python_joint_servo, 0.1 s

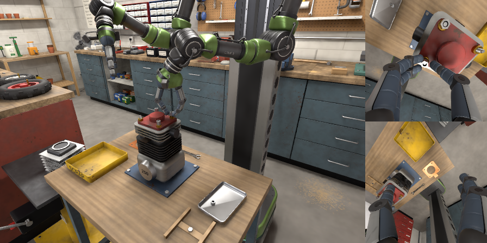R joints 23 15 107 41 -106 121, 535 -335 385, 0 0 -100, -59 -81 0, 126, tips 0 -75 146, 12 74 147, -12 74 147. L joints -30 10 91 21 -67 142, 510 -64 256, 5 3 -100, 42 -91 -1, 14, tips 0 16 145, 12 -14 146, -12 -16 146. Torso joints 829. Base. Camera 1027 395 549, -70 -56 -44, -61 79 -4
right.servo_j([0.393, 0.263, 1.871, 0.708, -1.853, 2.111])
right.gripper.move(0.126)
right.move_thumb(0.000, -0.075, 0.146)
right.move_index(0.012, 0.074, 0.147)
right.move_middle(-0.012, 0.074, 0.147)
left.servo_j([-0.530, 0.183, 1.589, 0.362, -1.175, 2.475])
left.gripper.move(0.014)
left.move_thumb(0.000, 0.016, 0.145)
left.move_index(0.012, -0.014, 0.146)
left.move_middle(-0.012, -0.016, 0.146)
torso.move(0.829)
base.move(0.000, 0.000, 0.000)

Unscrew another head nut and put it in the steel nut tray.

right.servo_j([0.392, 0.263, 1.872, 0.708, -1.852, 2.110])
left.servo_j([-0.476, 0.218, 1.539, 0.625, -1.423, 1.866])
left.gripper.move(0.021)
left.move_thumb(0.000, 0.019, 0.146)
left.move_index(0.012, -0.020, 0.146)
left.move_middle(-0.012, -0.018, 0.146)
